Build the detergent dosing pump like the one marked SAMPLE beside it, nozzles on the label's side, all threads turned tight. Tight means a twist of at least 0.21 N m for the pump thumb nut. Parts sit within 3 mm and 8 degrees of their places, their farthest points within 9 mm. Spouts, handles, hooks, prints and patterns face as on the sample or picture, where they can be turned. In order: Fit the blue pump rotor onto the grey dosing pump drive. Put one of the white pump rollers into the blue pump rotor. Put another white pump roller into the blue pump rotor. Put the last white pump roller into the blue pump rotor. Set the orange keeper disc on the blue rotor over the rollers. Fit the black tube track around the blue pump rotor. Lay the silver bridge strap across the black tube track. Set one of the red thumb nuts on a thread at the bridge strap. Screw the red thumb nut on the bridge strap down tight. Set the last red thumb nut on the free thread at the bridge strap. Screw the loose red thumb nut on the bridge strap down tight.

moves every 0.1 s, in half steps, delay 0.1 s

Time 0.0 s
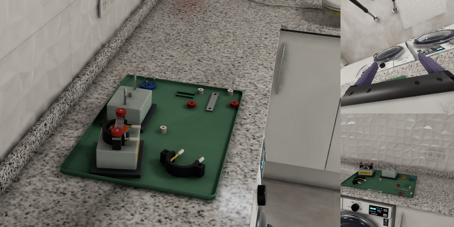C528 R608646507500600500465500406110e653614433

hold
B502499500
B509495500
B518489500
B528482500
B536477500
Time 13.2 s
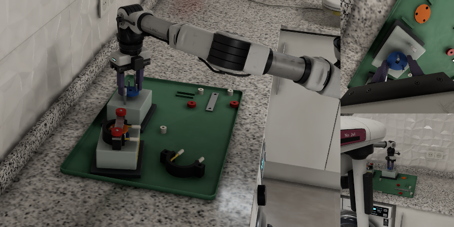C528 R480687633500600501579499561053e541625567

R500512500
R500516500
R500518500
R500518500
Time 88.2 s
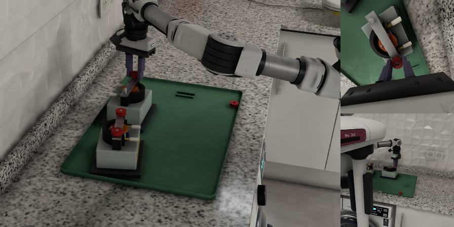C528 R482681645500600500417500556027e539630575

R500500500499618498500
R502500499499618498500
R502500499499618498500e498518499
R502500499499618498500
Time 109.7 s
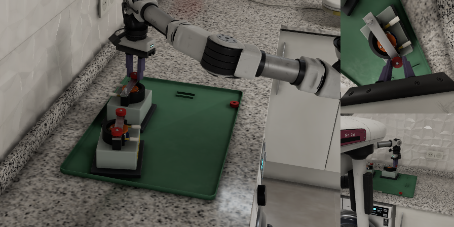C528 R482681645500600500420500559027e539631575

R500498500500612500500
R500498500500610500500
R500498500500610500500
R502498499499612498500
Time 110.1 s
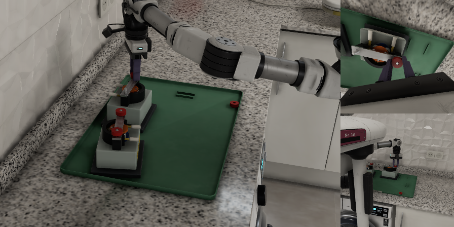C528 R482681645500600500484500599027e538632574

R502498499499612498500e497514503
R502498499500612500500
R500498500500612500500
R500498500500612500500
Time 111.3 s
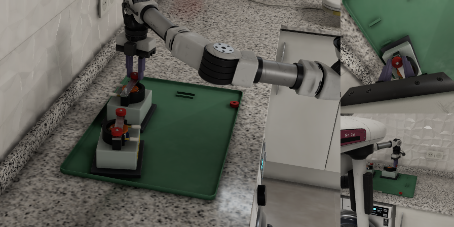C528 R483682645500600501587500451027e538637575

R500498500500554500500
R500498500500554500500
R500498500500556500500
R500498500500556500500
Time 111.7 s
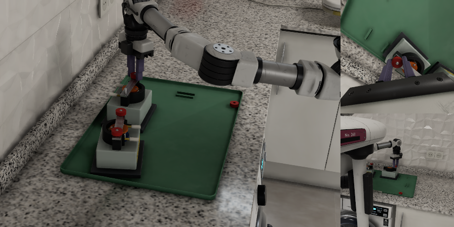C528 R483682645500600501563501422027e537637575

R500498500500556500500
R500498500500556500500
R500498500500554500500
R500498500500542500500
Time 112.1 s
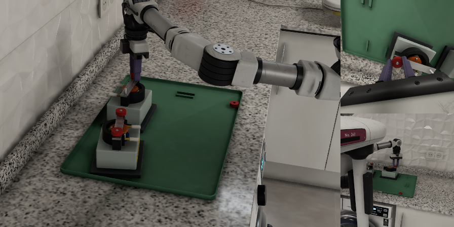C528 R483682645500600500530500404027e537637575

R500500500500494500500
hold
hold
hold
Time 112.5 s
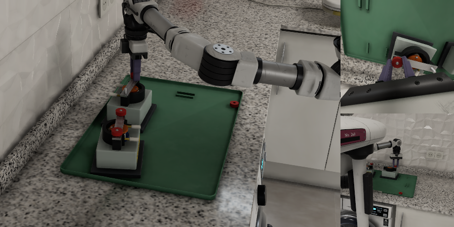C528 R483682645500600500527500404027e537637575

hold
R500500500500498500510
hold
hold
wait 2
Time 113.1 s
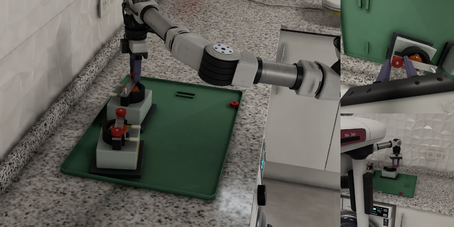C528 R483682645500600500527500404037e537637575

hold
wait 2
R500488500
R504474501500496500500
R521460502500480500500
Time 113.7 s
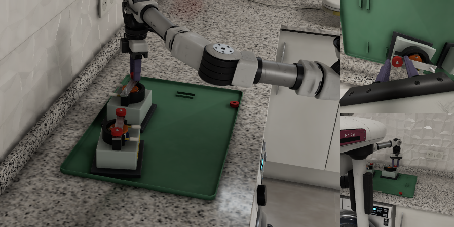C528 R483680645500600501528501404037e537637575

R541456505500460500505
R558466509500444500500
R569482510500434500500
R574498511499430498500
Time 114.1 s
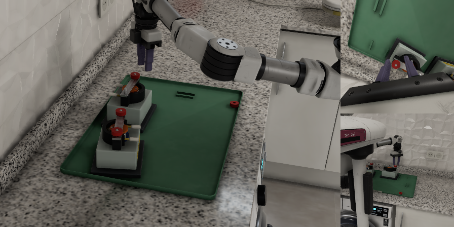C528 R491673646499600500554501416037e539633572

R574506511499430498500
R574510511500430500500
R574512511500428500500
R574512511500428500500
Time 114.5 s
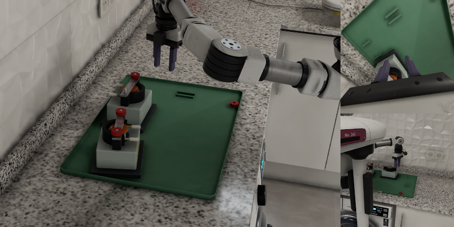C528 R506674649499600500587501452042e540631567

R574514513501428498500
R574518511499430498500
R574518511500430500500
R574518511500430500500
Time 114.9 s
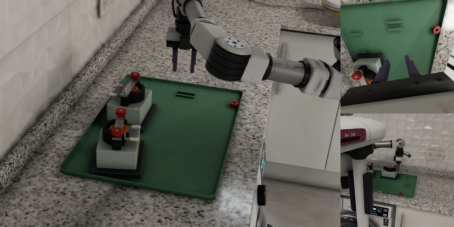C528 R521677651500600500600500499042e541629564

R574520511500428500500
R573522509499428498500
R574524511500428500500
R574526511502428499500
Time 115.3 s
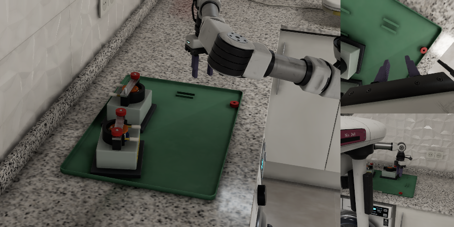C528 R536681653500600500588500547042e542625563

R574528511500430500500e501490510
R571532509499432498500
R567534510500434500500
R563538510500438500500
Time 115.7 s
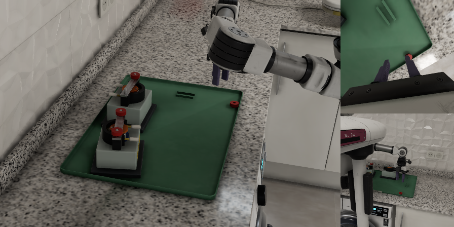C528 R551687655500600500557500582042e543622565

R557542509500446500500
R543550507499458498500
R530556504500468500500
R517550502500482500500
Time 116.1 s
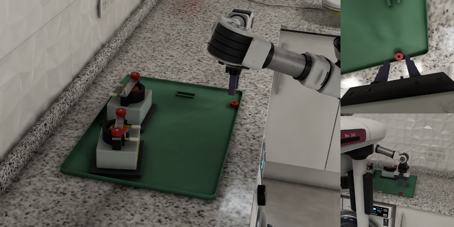C528 R561697657500600499525500597042e542621570

R506536500
R502520501
hold
R500500500
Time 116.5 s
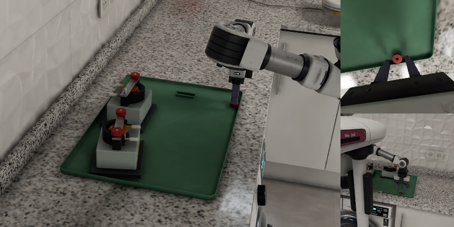C528 R563703657500600500520500598042e541623573

hold
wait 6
R499502502500492500500
R499506502500484500500
R498512501500474500500
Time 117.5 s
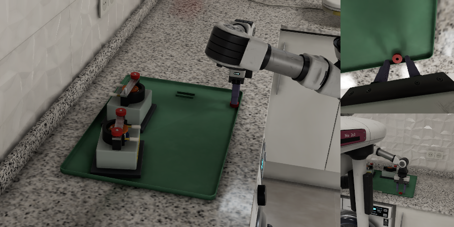C528 R562703657500600500519500598042e541623573

R500518500500470500500
R500522500500478500500
R500524500
R500516500
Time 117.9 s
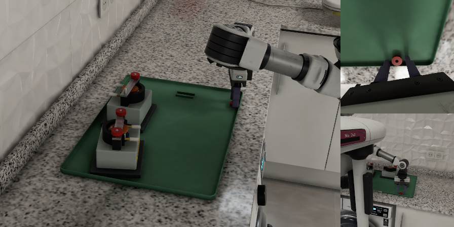C528 R562707658500600500501500600042e541624574

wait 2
R500500500500500500460
R500500500500500500460
R500500500500500500460
hold
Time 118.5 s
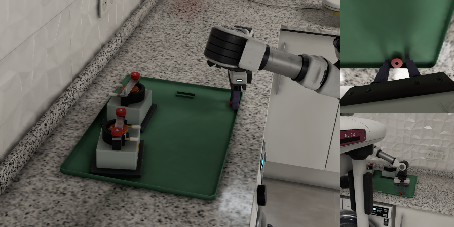C528 R562709658500600500501500600042e540625574

R500500500500500500460
hold
hold
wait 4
R500488500
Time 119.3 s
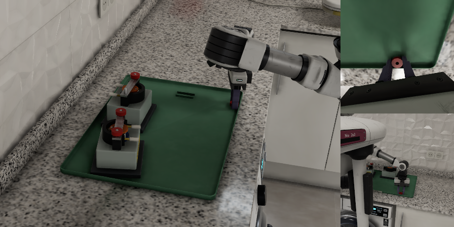C528 R562709658500600500501500600027e540625574

R498474499
R486450494
R470434488500502500500e511482464
R448428477500504500500e506508446
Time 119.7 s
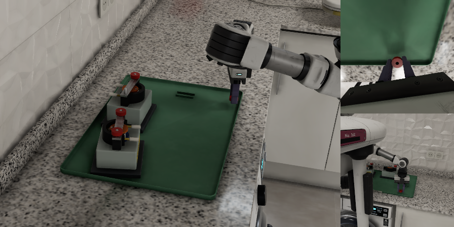C528 R560702657500600500501500600027e541622572

R429434468500504500500e505522443
R413446462500504500500e509514443
R406456460500506500500e514500453
R401466459500508500500
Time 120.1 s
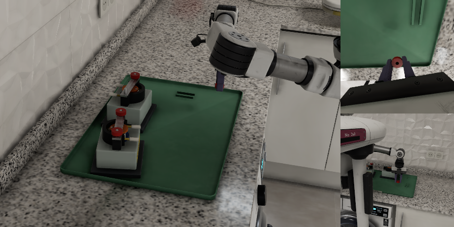C528 R546689650500600500504500600027e543624561

R399472457500506500500
R399478457500506500500
R401482457501506502500
R401482457501506502500
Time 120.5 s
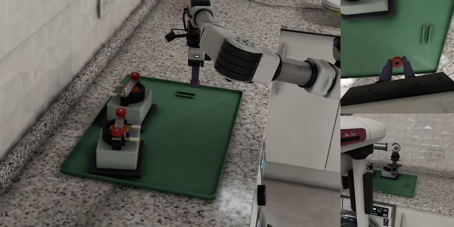C528 R526683642501600500509499600027e545624554

R398482455498506501500
R398482455498506501500
R399484457501508502500
R399484457501508502500
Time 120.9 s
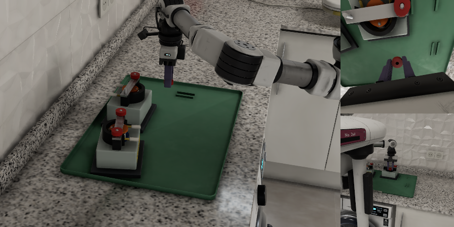C528 R506680633501600500513500599027e546625552

R403484458
R416486465498504501500e495496520
R432488471501504502500e493494521
R443488474501504502500
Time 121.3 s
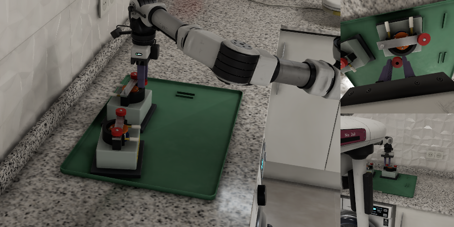C528 R487677625501600500517500599027e544626555

R450490478501504502500
R460496484
R472502489
R486502494
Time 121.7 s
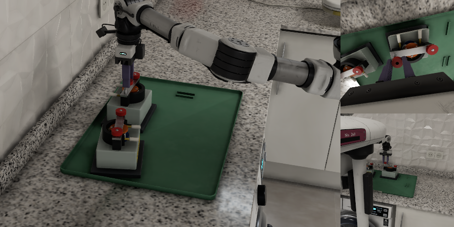C528 R478675620500600501519499598027e543626558

hold
hold
R500500500500502500500
hold
hold
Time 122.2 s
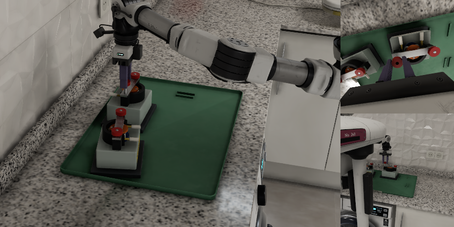C528 R477676620500600501520499598027e543627559

hold
R500502500500498500500
R498508501
R498510501
R498512501
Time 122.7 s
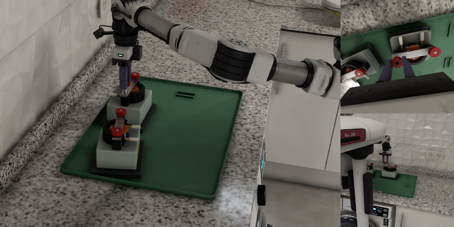C528 R477676620500600501519499598027e543627559

R500510500
R500510500
R500512500
R500512500
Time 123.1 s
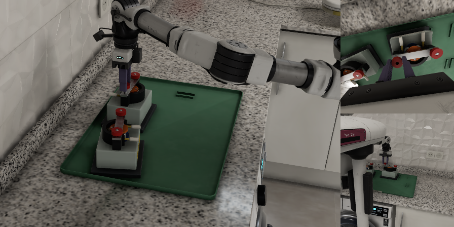C528 R476678620500600501519499598027e543628559

R500510500
R500510500
hold
hold
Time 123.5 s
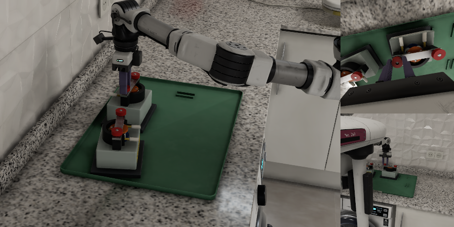C528 R477680620500600500519500598027e542629559

R498504501500542500500
R498504501502586499500
R498504501502612499500
R498504501502614499500
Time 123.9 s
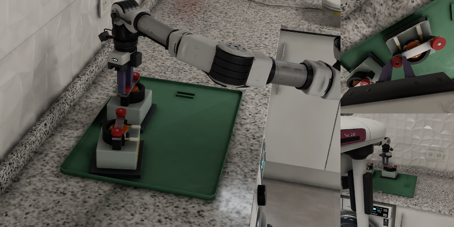C528 R477680620500600500553500585027e542630559

R498504501502614499500
R498504501502614499500
R498504501502614499500
R498504501502614499500
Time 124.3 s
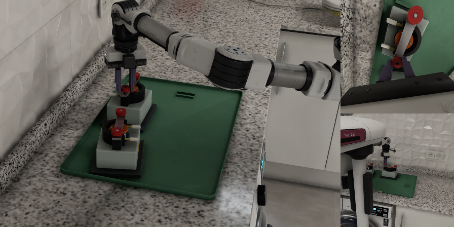C528 R477680620500600500597500522027e542632558

R498504501502614499500
R498504501502614499500
R498504501502614499500
R498504501502614499500
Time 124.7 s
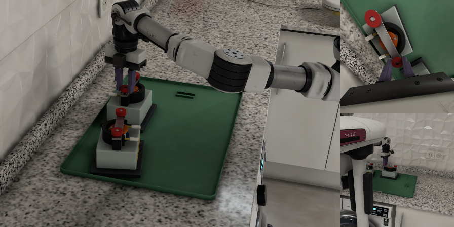C528 R477680620500600501585500447027e542633558

R498504501502614499500
R498504501502614499500
R498504501500614500500
R499504502500614500500
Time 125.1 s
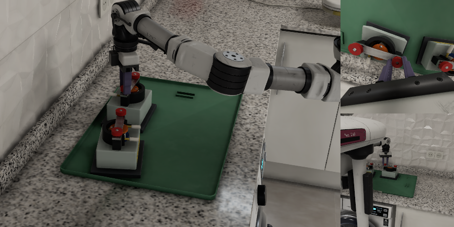C528 R477680620500600501523501403027e541635558

R499504502502614499500
R499504502502608499510
R499504502500572500500
hold
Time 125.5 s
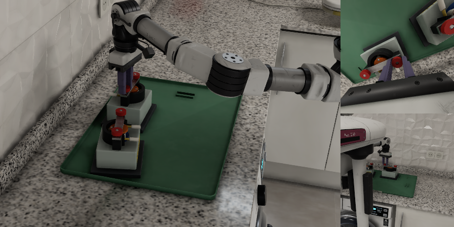C528 R477680620500600501451501413027e541636558

hold
R499504502502502499500
hold
R499498498500494500500
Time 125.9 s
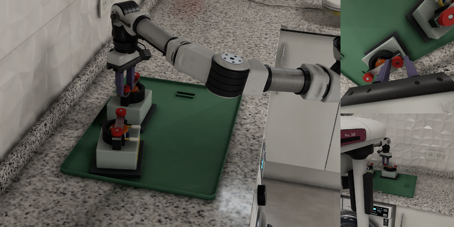C528 R477681620500600501445501416037e541637558

R500498500500454500500
R500500500500412500500
R500500500500388500500
R500500500498382499500
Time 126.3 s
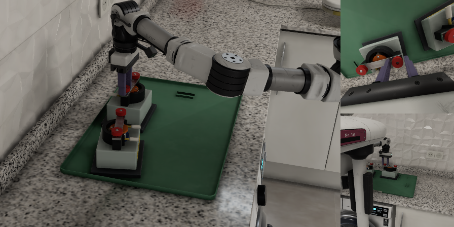C528 R477681620500600501482501402037e541636558

R500500500499382498500
R500500500500382500500
R499500498500382500500
R500500500500380500500
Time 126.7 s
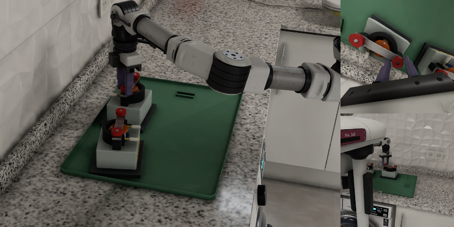C528 R477681620500600501560501420037e541635558

R500500500500380500500
R500500500498382501500
R500500500499382498500e501498502
R500500500499382498500
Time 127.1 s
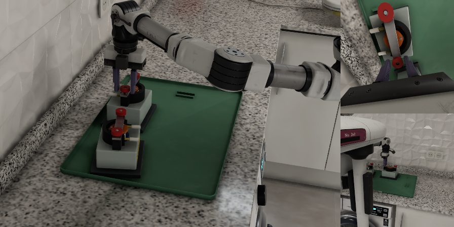C528 R476681620500600500599500489037e542633558

R500500500500382500500
R500500500498382501500
R500500500500382500500
R500500500500382500500
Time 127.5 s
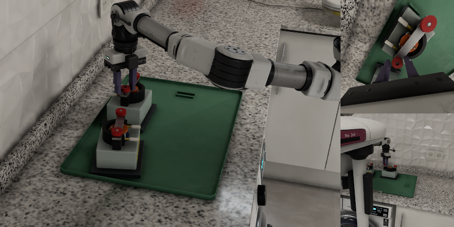C528 R477681620500600500575499566037e542631558

R500500500500382500500
R500500500498382501500
R500500500500382500500
R500500500500382500500
